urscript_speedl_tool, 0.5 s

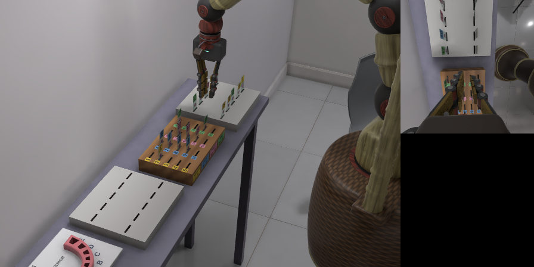R 50 923 1567, 0 100 0, 92 0 -39, 16. Base. Camera 1083, 2 57 82, 100 -3 0

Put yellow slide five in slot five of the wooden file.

speedl(in_tool([0.125, 0.054, 0.047, -0.01, 0.00, 0.02]), a=5)
rq_move(224)
set_base([0.000, 0.000, 0.000])
